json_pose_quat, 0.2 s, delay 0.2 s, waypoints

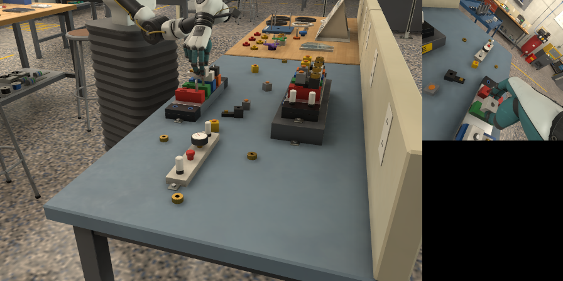R 611 -260 122, 1 1 -100, 31 -95 -1, 24, tips 14 26 124, 24 65 125, 6 66 125, -10 43 56, -22 41 51. Base. Camera 1379 -1185 479, -55 70 -46, 79 62 -1
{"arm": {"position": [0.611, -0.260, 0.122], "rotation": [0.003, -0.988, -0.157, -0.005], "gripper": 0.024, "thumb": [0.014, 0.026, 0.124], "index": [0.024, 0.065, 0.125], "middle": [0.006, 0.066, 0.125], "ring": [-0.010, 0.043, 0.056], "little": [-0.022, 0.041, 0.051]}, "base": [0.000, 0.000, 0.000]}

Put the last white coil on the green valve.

{"arm": {"position": [0.611, -0.259, 0.101], "rotation": [0.005, -0.988, -0.157, -0.002], "gripper": 0.010, "thumb": [0.017, 0.053, 0.115], "index": [0.021, 0.051, 0.121], "middle": [0.006, 0.052, 0.120], "little": [-0.021, 0.041, 0.051]}, "base": [-0.001, 0.001, -0.001]}
